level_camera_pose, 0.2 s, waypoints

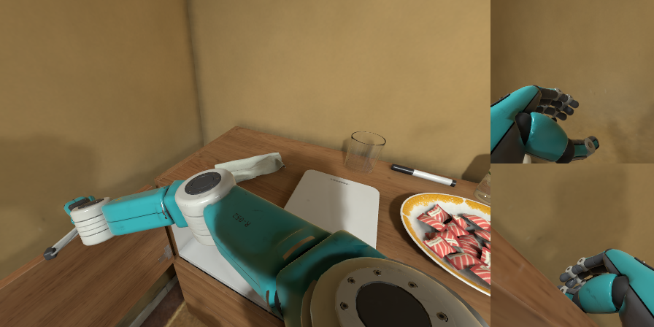R -352 354 313, -37 88 28, -69 -47 55, 4, tips 10 24 82, 14 38 83, 3 38 83, -8 38 80, -19 40 72. L -344 341 -133, -44 47 77, 87 44 23, 34, tips 10 -9 82, 14 -53 83, 2 -53 83, -8 -54 80, -18 -55 72. Head -60 33. Camera 1133, 0 55 84, 100 0 0
R412589328463588528431453555004t500500500i500500500m500500500r500500500l500500500 L414585217456547577587544523034t500500500i500500500m500500500r500500500l500500500 E500500

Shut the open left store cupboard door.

R415589323462588528431453555004t500499500
